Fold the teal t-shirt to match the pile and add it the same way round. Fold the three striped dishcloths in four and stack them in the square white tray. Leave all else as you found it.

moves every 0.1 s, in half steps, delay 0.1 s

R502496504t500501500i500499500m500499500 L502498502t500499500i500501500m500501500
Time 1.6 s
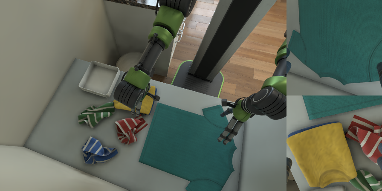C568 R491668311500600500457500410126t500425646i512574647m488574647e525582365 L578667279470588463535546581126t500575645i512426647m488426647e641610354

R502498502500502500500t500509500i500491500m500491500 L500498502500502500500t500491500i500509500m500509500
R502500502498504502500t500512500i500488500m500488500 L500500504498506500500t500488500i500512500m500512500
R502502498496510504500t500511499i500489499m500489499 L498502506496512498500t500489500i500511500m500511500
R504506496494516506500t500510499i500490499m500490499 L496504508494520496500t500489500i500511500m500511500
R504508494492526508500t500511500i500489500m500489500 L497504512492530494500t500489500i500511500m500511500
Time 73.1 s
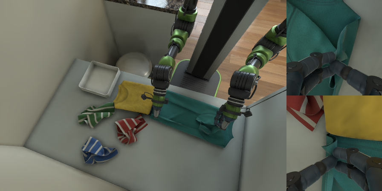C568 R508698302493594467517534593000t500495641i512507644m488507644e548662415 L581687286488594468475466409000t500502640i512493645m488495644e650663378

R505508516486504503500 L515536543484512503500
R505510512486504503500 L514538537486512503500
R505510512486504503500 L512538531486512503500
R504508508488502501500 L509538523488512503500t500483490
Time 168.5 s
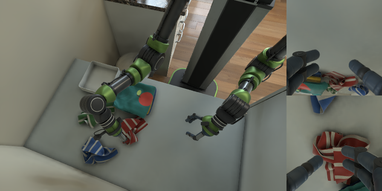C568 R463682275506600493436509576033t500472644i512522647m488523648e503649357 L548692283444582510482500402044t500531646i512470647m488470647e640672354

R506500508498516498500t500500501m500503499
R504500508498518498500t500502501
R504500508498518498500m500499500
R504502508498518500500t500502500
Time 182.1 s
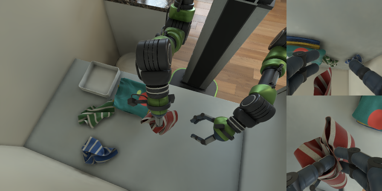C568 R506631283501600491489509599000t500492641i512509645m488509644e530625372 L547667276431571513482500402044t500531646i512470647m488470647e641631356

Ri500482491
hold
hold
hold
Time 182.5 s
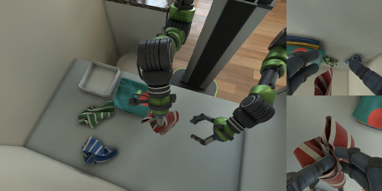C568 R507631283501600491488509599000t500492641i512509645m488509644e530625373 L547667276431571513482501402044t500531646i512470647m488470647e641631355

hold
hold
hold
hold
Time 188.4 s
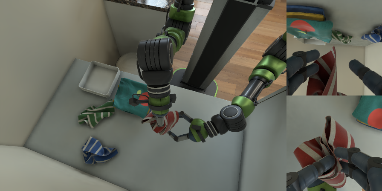C568 R507631283501600491488509599000t500492641i512509645m488509644e530625373 L521665281417547531465500406044t500531646i512470647m488470647e631629345

hold
L494504504
hold
hold
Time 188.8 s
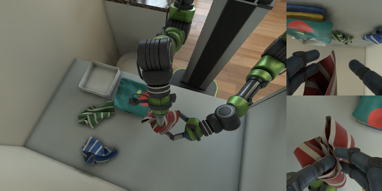C568 R507631283501600491488509599000t500492641i512509645m488509644e530625373 L518667283417547531465500406044t500531646i512470647m488470647e630629344

hold
Lt500499500
Lt500494499i500504499m500505499
Lt500498500i500503500m500503500
Lt500493498i500506499m500506499
Lt500498500i500502500m500503500
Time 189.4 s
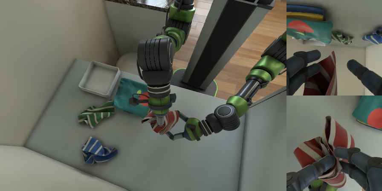C568 R507631283501600491488509599000t500492641i512509645m488509644e530625373 L518667283417547531465500406038t500528645i512472646m488472646e630629344

L502496502t500496499i500503499m500503499
Lt500490497i500508498m500508498
Lt500499500i500501500m500501500
Lt500491498i500507499m500508499
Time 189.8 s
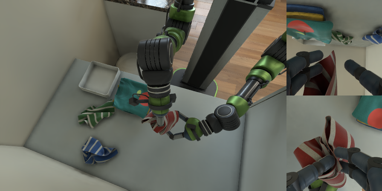C568 R507631283501600491488509599000t500492641i512509645m488509644e530625373 L518667283417547531465500406028t500522644i512477645m488477645e630629344

Lt500504503i500499502m500499502
Lt500497500i500503500m500503500
Lt500503502i500500501m500499501
Lt500495499i500504499m500504499
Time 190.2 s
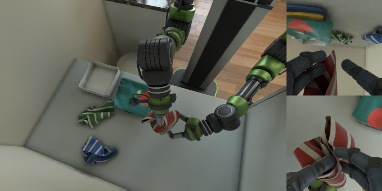C568 R507631283501600491488509599000t500492641i512509645m488509644e530625373 L518667283417547531465500406022t500519644i512480646m488481646e630629344

Lt500499501i500502501m500502501
Lt500495498i500504499m500504499
Lt500486494i500511496m500511496
Lt500499500i500501500m500502500
Lt500494499i500505499m500506499
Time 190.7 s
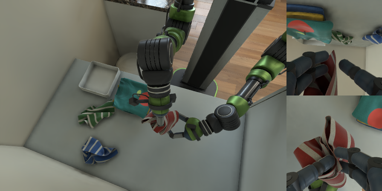C568 R507631283501600491488509599000t500492641i512509645m488509644e530625373 L518667283417547531465500406010t500513643i512485645m488486645e630629344

Lt500505503i500497502m500497502
Lt500495499i500505499m500504499
Lt500503503i500499502m500499502
L500496502t500500502i500501501m500502501
Lt500500502i500502501m500502501
Lt500496501i500504501m500504501
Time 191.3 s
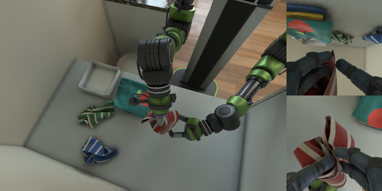C568 R507631283501600491488509599000t500492641i512509645m488509644e530625373 L518667283417547531465500406006t500512645i512488646m488489646e630629344

Lt500496500m500504500
L502498502t500495500i500505500m500505500
Lt500495500i500506500m500505500
Lt500495500i500506500m500505500
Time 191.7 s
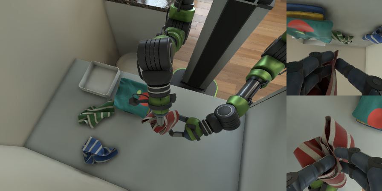C568 R507631283501600491488509599000t500492641i512509645m488509644e530625373 L518667283417547531465500406000t500507646i512492647m488493647e630629344

Lt500494499i500507499m500506499
Lt500490495i500508496m500508496
Lt500478488i500518491m500517491
Lt500469480i500526486m500525486
Lt500468479i500527485m500525486
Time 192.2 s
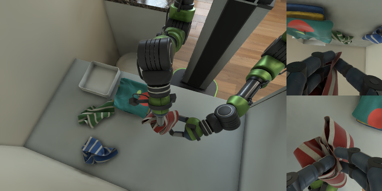C568 R507631283501600491488509599000t500492641i512509645m488509644e530625373 L518667283417547531465500406000t500506647i512493648m488495647e630629344

hold
hold
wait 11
L506496500498500498500
R502498502500500498500 L512492499496498496500
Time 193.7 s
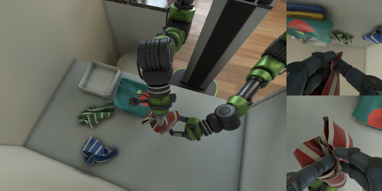C568 R507631283501600491488509599000t500492641i512509645m488509644e530625373 L518667283417547531465500406000t500506646i512494647m488496647e630629344

L522486499493498490500
R502500504502500496500 L532478498491496484500
R502500504502500494500 L540470496489496477500
R502502506502500494500 L548464495488494473500
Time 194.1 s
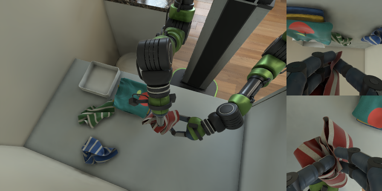C568 R507631283502600491489509599000t500492641i512509645m488509644e530625373 L520665282419551529466499406000t500506646i512494647m488496647e631629345

R502502506500498492500 L550458495486494471500
R500502506500498492500 L550456495486492469500
R502504506500498492500 L546454497484492469500
R500504506502500492500 L542450498484492469500
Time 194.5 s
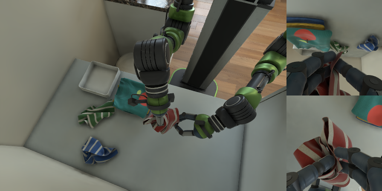C568 R507631284506599492488509599000t500492641i512509645m488509644e529625373 L528660281427564522469497405000t500506646i512494647m488497647e634630348

R502506506502500492500 L540448502484492467500
R502506506502500492500 L536446504484490467500
R504508506501500490500 L534444504484488465500
R504510506501500490500 L532442506484488465500
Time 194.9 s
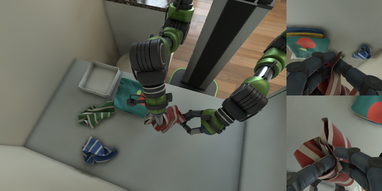C568 R507632284510599492488509599000t500492641i512509645m488509644e529625373 L534653281438577513472494404000t500506646i512494647m488497647e634630349

R506514506501500490500 L530438506484488463500
R506516504499502490500 L527438508484488463500
R508516504499502490500 L525436509484486463500
R510516505501502488500 L523436511484486465500
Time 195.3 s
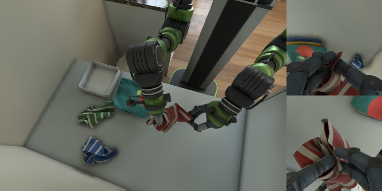C568 R508634285516599493489509599000t500492641i512509645m488509644e528625374 L539644281454589502477491403000t500506646i512494647m488497647e631630348

R512516505501500488500 L521436511484486467500
R512514505501500488500 L519438509486488469500
R514514503501502488500 L517438509488488471500
R516512503501502486500 L514438507488488471500
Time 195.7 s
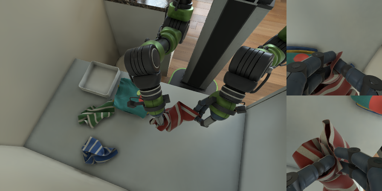C568 R509637285522597494490509599000t500492641i512509645m488509644e528625375 L543635282470595492482486403000t500506646i512494647m488497647e625628345

R520514503501502486500 L512438507488488473500
R522512503501502486500 L512440507488488473500
R522512503499502486500 L510444505491488477500
R520510501499502488500 L508450506493490478500
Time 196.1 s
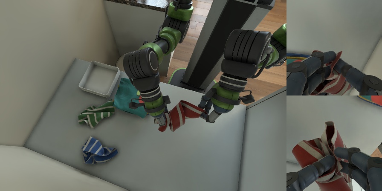C568 R512639286529596494492509599000t500492641i512509645m488508644e529626376 L545626283486598484486482403000t500506646i512494647m488497647e616626342

R516508501t500520489 L506462504493492484500
R512504501500502494500t500519489m500484492 L504474504495494488500
hold
R506500502 L502492502
